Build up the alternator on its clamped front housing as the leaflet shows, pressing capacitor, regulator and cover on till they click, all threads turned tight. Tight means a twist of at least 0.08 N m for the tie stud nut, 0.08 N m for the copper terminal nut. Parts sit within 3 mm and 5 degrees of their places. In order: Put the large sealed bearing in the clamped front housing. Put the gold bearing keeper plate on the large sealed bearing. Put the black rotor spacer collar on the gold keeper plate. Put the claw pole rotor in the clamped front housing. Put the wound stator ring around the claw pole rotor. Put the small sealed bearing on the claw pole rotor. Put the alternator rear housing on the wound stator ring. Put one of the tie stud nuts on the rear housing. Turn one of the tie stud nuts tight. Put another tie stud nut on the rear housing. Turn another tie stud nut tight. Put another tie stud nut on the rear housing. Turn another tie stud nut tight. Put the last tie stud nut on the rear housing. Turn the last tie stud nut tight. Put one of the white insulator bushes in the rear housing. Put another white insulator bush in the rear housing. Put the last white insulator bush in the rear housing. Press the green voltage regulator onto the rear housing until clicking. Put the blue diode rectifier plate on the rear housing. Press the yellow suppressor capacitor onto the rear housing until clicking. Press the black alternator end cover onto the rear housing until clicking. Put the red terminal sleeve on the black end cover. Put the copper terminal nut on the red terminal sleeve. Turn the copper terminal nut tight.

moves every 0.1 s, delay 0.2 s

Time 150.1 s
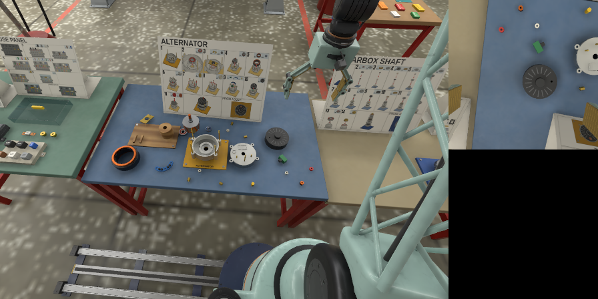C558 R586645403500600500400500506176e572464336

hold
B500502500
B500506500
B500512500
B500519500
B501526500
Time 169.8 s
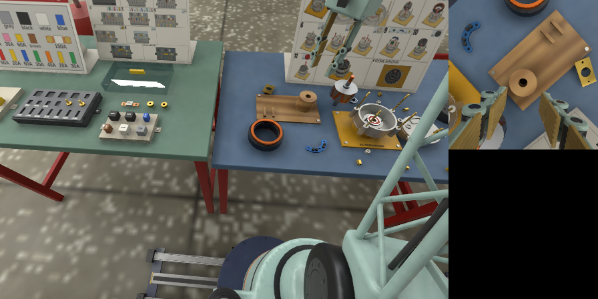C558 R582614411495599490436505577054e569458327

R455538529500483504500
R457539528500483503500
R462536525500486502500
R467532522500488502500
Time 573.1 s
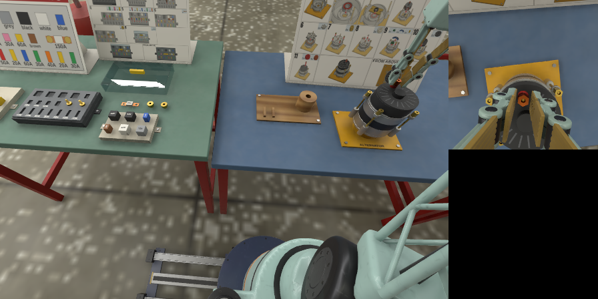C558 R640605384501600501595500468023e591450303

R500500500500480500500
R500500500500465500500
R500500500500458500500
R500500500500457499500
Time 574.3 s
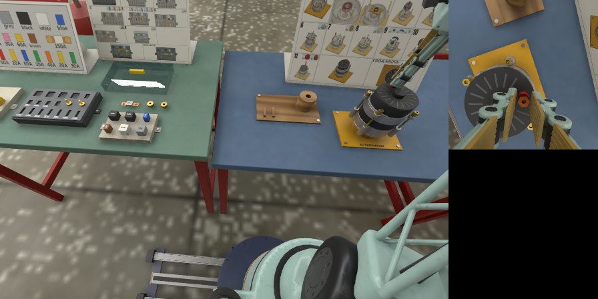C558 R640605384500600501538499593023e591450303

R500500500500458500500
R500500500500458500500
R500500500500458499500
R500500500500458499500
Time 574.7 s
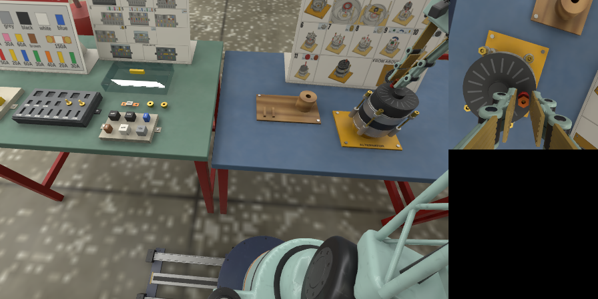C558 R640606384500600501477499597023e591450303

R500500500500458500500
R500500500499458500500
R500500500500458499500
R500500500500458499500
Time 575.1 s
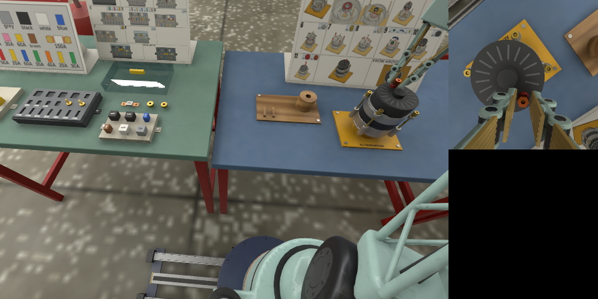C558 R640605384500600501425499566023e591450303

R500500499500458499500
R500500500500458500500
R500500500500458500500
R500500500500458500500
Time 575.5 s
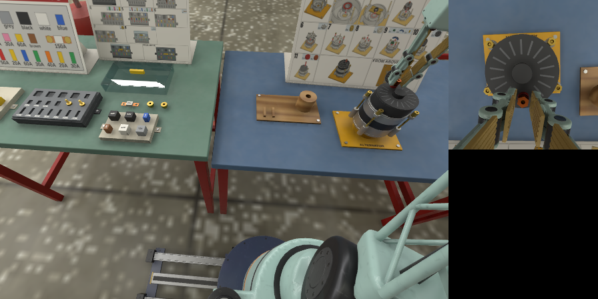C558 R640606384500600501400500510023e591450303

R500500500500458499500
R500500500500458499500
R500500500500458499500
R500500500499458499500
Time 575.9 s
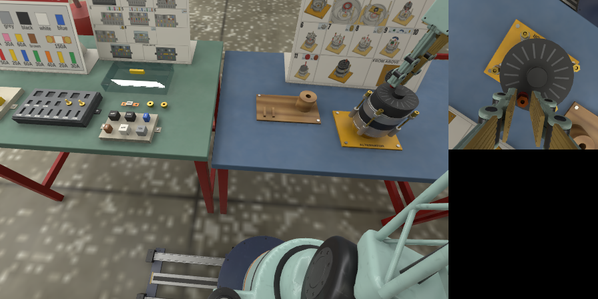C558 R640606384500600501413501450023e591450303

R500499500499458499500
R500500500500458500500
R500500500500458500500
R500500500500458500500
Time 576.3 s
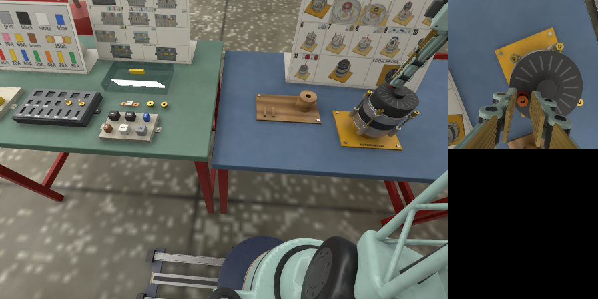C558 R640605384500600501466501406023e591450303

R500500500500458499500
R501500500500466500500
R500500500500482500500
R500500500500495500500
